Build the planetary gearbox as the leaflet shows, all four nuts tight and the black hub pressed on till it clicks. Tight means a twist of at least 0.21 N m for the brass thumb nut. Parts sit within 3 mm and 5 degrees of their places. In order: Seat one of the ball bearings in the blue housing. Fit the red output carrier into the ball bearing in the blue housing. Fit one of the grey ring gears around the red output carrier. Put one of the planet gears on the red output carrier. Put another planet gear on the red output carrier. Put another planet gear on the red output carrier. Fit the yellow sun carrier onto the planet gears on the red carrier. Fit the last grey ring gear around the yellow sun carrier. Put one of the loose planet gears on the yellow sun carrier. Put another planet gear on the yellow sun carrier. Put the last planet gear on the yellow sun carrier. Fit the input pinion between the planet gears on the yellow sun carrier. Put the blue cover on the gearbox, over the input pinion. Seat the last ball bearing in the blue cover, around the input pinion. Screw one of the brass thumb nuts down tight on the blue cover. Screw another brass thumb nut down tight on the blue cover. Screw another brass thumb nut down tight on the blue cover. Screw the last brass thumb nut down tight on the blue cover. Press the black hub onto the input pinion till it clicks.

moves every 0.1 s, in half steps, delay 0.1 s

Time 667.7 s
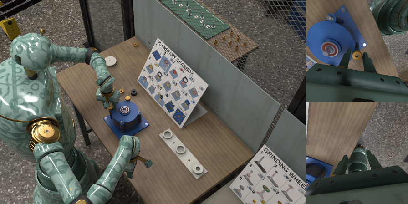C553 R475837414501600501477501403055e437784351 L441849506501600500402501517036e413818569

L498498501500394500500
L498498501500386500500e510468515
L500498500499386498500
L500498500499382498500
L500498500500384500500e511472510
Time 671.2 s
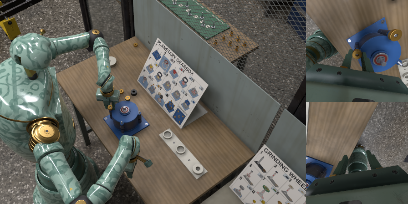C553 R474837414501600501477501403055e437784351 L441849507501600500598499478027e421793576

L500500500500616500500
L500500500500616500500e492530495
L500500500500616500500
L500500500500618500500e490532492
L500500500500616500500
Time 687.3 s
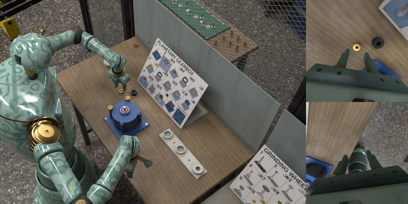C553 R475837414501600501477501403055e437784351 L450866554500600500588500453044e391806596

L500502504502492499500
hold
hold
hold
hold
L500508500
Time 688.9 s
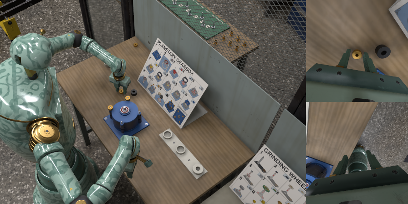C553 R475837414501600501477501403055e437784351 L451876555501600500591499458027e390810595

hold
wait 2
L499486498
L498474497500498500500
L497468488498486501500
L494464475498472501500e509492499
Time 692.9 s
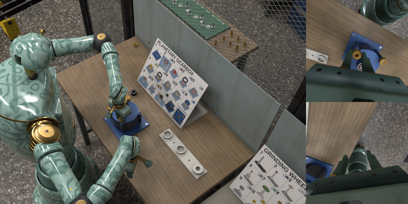C553 R475837414501600501477501403055e437784351 L457844485499600501426499567027e434777552

L500520500
L498516501
L497514499
L497508499
hold
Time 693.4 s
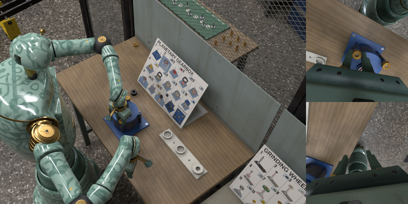C553 R475837414501600501477501403055e437783351 L457849485500600501426499567027e434781552

hold
L498506501501548502500
L498506501501596502500
L498506501501610502500
L498506501501612502500e496538498
L500506500501614502500
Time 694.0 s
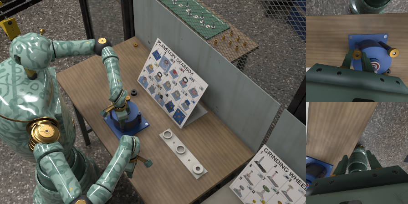C553 R474837414501600501477501403055e437783351 L457849485500600501474499597027e433785552

L499506498501614502500
L499506498501616502500e493536497
L499506498501616502500
L499506498501614502500
L499506498500614500500e489538498
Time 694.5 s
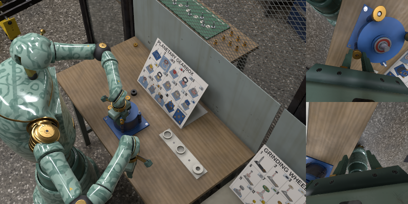C553 R475837414501600501477501403055e437784351 L457849485501600502574498568027e432794552

L498506497498614501500
L498506497498614501500
L498506497498616501500e487540494
L498506497501614502500
L498506497501614502500
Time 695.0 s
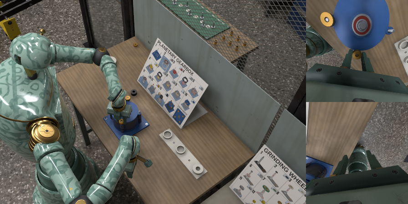C553 R475837414501600501477501403055e437783351 L457849485502600501594498467027e429802551

L497506495498614501500e486540490
L495506496498616501500
L495506496499614503500e484538486
L495506496499616503500
L495506496499614503500
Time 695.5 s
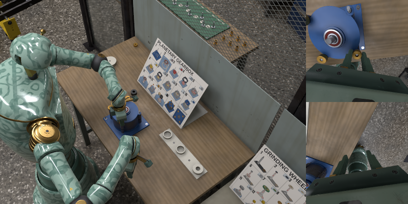C553 R475837414501600501477501403055e437784351 L457849485502600500514500401027e426811549

L495506496499614503500
L494506499499614503500e492518491
L494506499499614503500e496506498
L494506499499614503500e500500500
L494506499499614503500e499504498
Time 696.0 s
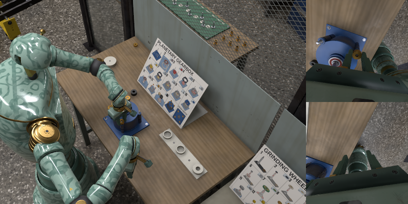C553 R475837414501600501477501403055e437783351 L457849485501600499419500441027e424815547

L494506499499606503500
L494506499499568503500
hold
hold
hold
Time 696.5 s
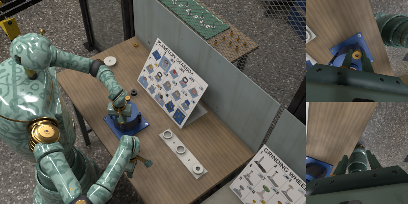C553 R475837414501600501477501403055e437784351 L457849485501600499400501510027e424816546

L497506499499502503515
L497506499499502503509
L497504499501500502500
hold
L498498501500474500500
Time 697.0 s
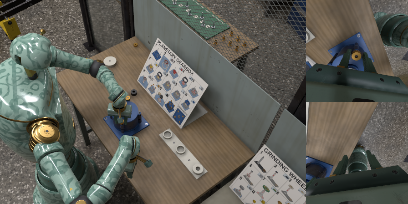C553 R475837414501600501477501403055e437784351 L457850485499600500401500510036e424817546

L498498501500426500500
L500498500501394502500e513474513
L500498500503384501500
L500498500502384499500
L500498500502384499500e510472512
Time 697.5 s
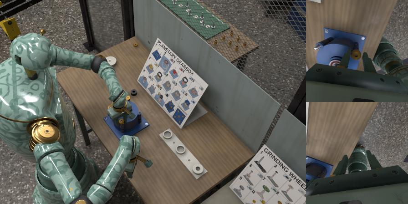C553 R475837414501600501477501403055e437784351 L457850485499600500425500434036e426811548

L498498501500384500500
L498498501500384500500
L500498500502384499500e509472506
L500498500503386501500
L500498500501384502500
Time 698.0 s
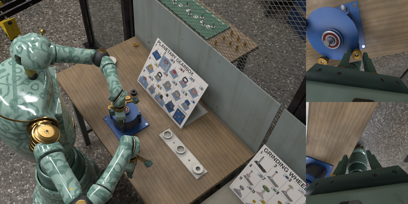C553 R475837414501600501477501403055e437784351 L457850485500600500526500403036e429803551

L498500501500384500500
L498498501502384499500e508474505
L500498500502384499500
L500498500500386500500
L500498500500384500500
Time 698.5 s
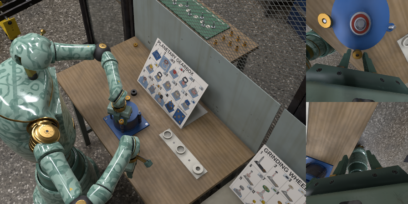C553 R475837414501600501477501403055e437784351 L457849485500600500598500482036e432794553

L498498501500386500500
L500498500500386500500e504472500
L500498500500384500500
L498498501500384500500
L498498501502384499500
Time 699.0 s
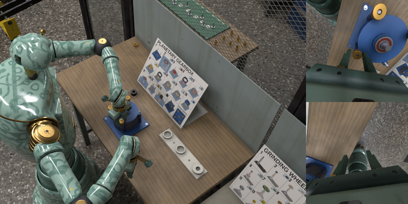C553 R475837414501600501477501403055e437784351 L457849485500600500560500580036e433785553

L500498500502384499500e505470492
L500498500500412500478
L499498498498458501500
L499498498
hold
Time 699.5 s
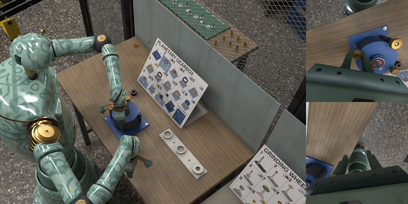C553 R475837414501600501477501403055e437784351 L457849485500600501489499599026e434778551

L499498498500528500500
L499498498500576500500
L499498498498606501500
L499498498498616501500
L499498498500618500500
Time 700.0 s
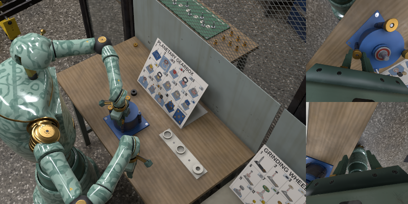C553 R475837414501600501477501403055e437784351 L457849485500600501547499588026e434782552

L499498498498618501500e494538502
L499498498498618501500
L499498498498618501500
L498498497498618501500
L498498497498618501500e492536498
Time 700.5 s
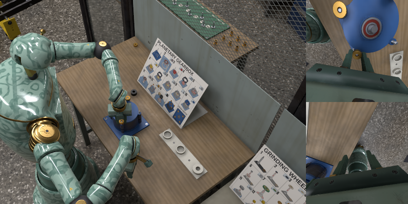C553 R475837414501600501477501403055e437784351 L457849485501600501600499497026e432791553

L496498498498620501500
L496498498498620501500
L496498498499616503500
L496500498499616503500e492534491
L496500498499620503500
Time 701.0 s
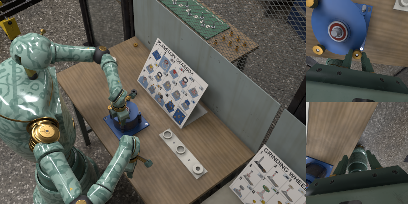C553 R475837414501600501477501403055e437783351 L457849485501600500541500409026e430799552

L496500498499618503500
L496500498500616500500e488534489
L496500498500616500500
L496500498498618501500
L496500498499618503500e488534484
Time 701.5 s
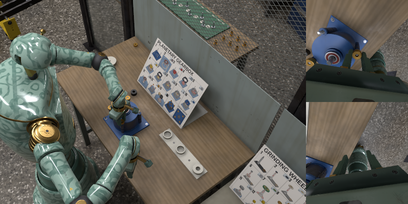C553 R475837414501600501477501403055e437783351 L457849485501600500436501423026e428808550

L496500498499618503500
L496500498498618501500
L496500498498592501500
L496500498498544501500
hold
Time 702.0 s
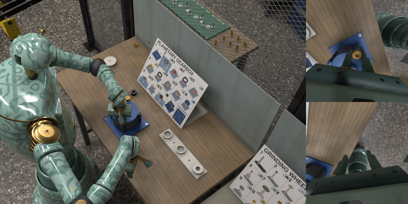C553 R475837414501600501477501403055e437784351 L457849485501600501400501508026e425815546

hold
L496500498498500501514
L496500498498500501510
hold
hold
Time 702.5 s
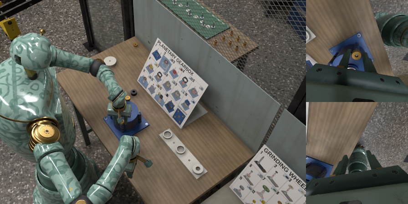C553 R474837414501600501477501403055e437784351 L457849485501600500400501510036e424815546

L501498502500492500500
L501498502500452500500e505492504
L498500501500408500500
L498500501502386499500
L500498500502386499500e512470511
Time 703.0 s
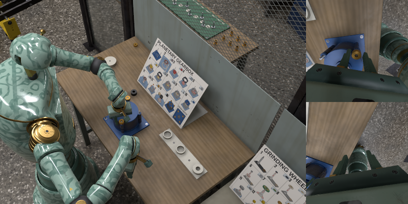C553 R475837414501600501477501403055e437784351 L457850485501600500407501463036e425813548

L500498500500384500500
L498500501500384500500
L498498501499382498500e509472511
L500498500499386498500
L500498500500384500500
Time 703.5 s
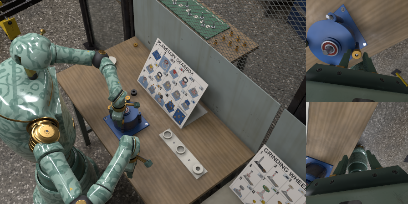C553 R475837414501600501477501403055e437784351 L457849485501600500493500400036e429805551

L500498500500382500500e509472506
L498498501500386500500
L498500501500386500500
L500498500500384500500
L500498500500384500500e507472500
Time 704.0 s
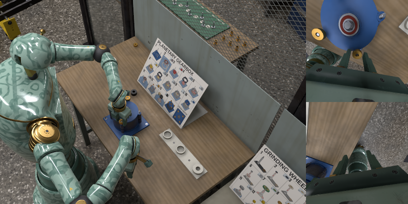C553 R475837414501600501477501403055e437784351 L457849485501600500587500450036e431796553

L500498500500384500500
L497500499500386500500
L498498501500382500500
L500498500500384500500e504474500
L500498500500384500500
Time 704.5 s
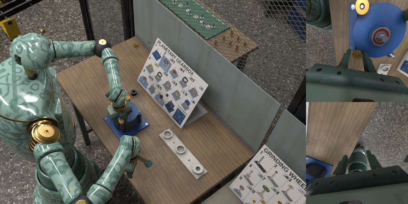C553 R475837414501600501477501403055e437784351 L457849485501600500583499556036e433787553

L498498501500384500500
L498498501500386500500
L499500498500394500477
L500500500500434500500
L499498498500478500500
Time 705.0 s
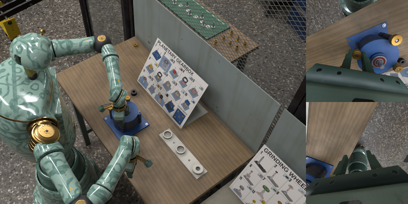C553 R475837414501600501477501403055e437784351 L457849485500600501493499600027e434779552

hold
L499498498500510500500
L499498498500550500500
L499498498500594500500e495536508
L499498498500614500500
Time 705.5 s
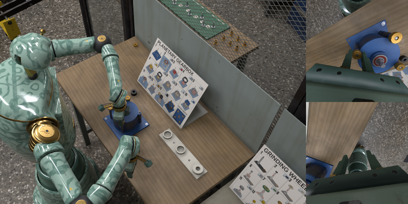C553 R475837414501600501477501403055e437784351 L457849485500600501515499599027e434779552

L499498498498618501500
L499498498498618501500
L499498498498618501500
L498498497498618501500
L498500497498618501500
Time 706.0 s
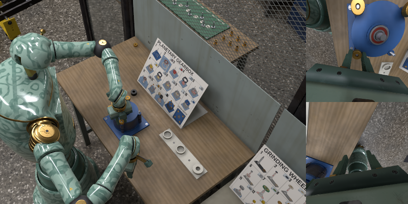C553 R475837414501600501477501403055e436783351 L457849485501600501596499530027e433788553

L498500497498618501500e493536497
L498500497499620503500
L496500498499618503500
L496500498498618501500e490536495
L496500498498618501500
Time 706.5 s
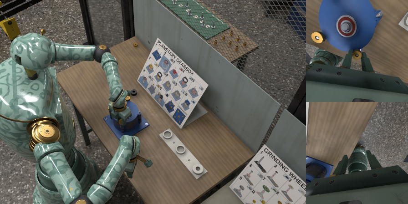C553 R475837414501600501477501403055e437784351 L457849485501600501569500427027e431796552

L496500498498618501500
L496500498499618503500e490534492
L496500498499616503500
L496500498498618501500
L496500498498618501500e488534489
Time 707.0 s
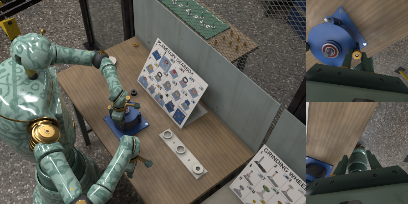C553 R475837414501600501477501403055e437784351 L457850485500600501465501406027e429805551

L496500498498618501500
L496500498498618501500
L496500498498620501500e485534484
L496500498498612501500
L496500498498568501500
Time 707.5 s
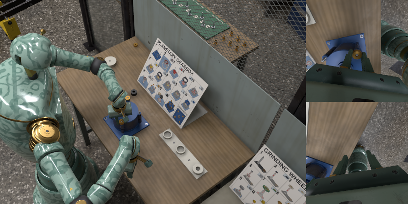C553 R475837414501600501477501403055e437784351 L457850485501600501400501490027e425813547

hold
hold
L496500498501502502500
hold
hold
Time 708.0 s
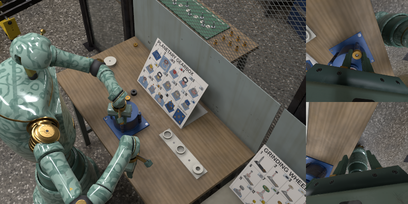C553 R475837414501600501477501403055e437784351 L457850485501600501400501510026e424815546

L497500499498502501514
L496500498498502501509
hold
hold
L501500502500492500500
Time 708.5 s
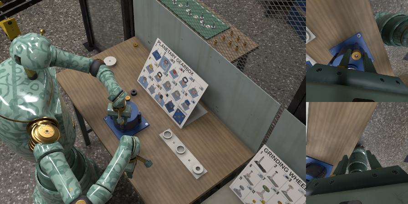C553 R474837414501600501477501403055e437784351 L457850484501600500401501511035e424816546

L501498502500450500500e503490505
L498498501500406500500
L498498501502388499500
L500500500502386499500e513472513
L500500500499384498500
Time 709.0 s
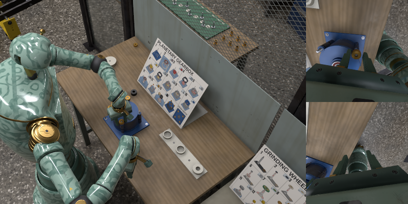C553 R475837414501600501477501403055e436783351 L457850485501600501418501443035e426811548

L498498501499384498500
L498498501500384500500e511472510
L500498500500386500500
L500498500500384500500
L500498500500384500500e506472506
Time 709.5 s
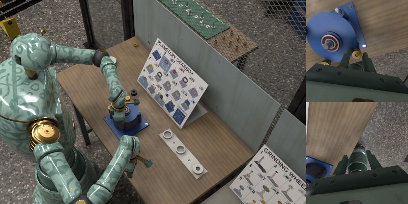C553 R475837414501600501477501403055e437784351 L457850485501600501516500401035e429803551

L498498501500386500500
L498500501500382500500
L500500500500384500500
L500498500500384500500e508474502
L498498501502386499500
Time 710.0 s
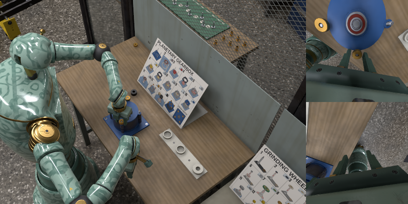C553 R475837414501600501477501403055e436783351 L457850485500600500596500471035e432794553

L498498501502386499500
L499498498500384500500
L500498500499384498500e504474500
L500498500499384498500
L498500501500384500500
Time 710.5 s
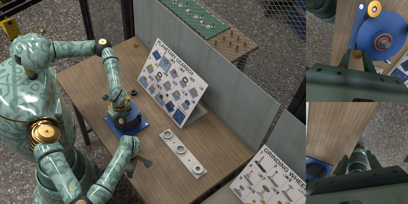C553 R475837414501600501477501403055e437784351 L457850485501600501568499573035e433786552

L498498501500386500500
L499498498500394500478
L499498498500434500500
hold
hold
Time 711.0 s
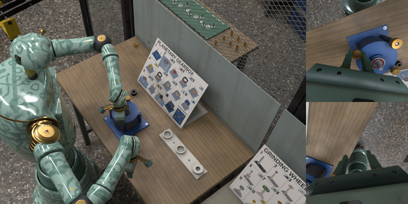C553 R475837414501600501477501403055e437784351 L457850485500600501490499599027e434778551

L499500498498508501500
L499500498498550501500
L499500498498594501500e495536508
L499500498498614501500
L499500498498616501500
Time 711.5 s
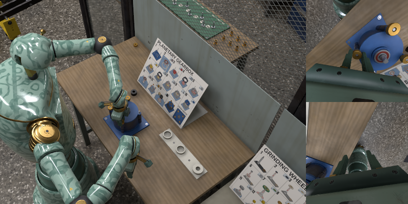C553 R475837414501600501477501403055e437784351 L457850485500600501536499593027e434781552

L499500498498620501500
L499500498498618501500
L498500497498618501500
L498500497498616501500e493538500
L498500497498616501500
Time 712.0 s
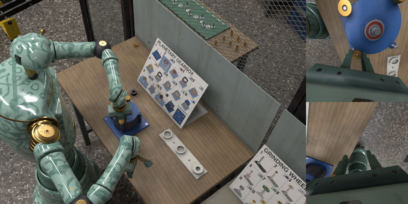C553 R475837414501600501477501403055e437784351 L457850485501600501600499508027e433790553

L498500497498618501500
L496500498499620503500
L496500498499620503500e490536495
L496500498499618503500
L496500498499616503500
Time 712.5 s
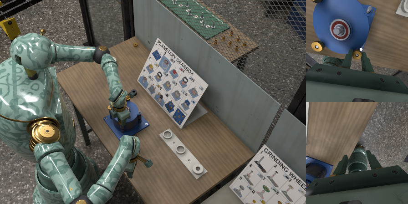C553 R475837414501600501477501403055e437784351 L457850485501600501550500414027e431799552

L496500498499616503500
L496500498499620503500e489536490
L496500498500620500500
L496500498500618500500
L496500498498620501500e487534487
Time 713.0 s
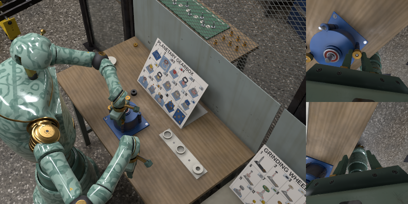C553 R475837414501600501477501403055e437784351 L457850485501600501446501416027e428807550

L498500497498622501500
L498500497498620501500
L496500498501614502500e485532484
L497502499500572500500
hold
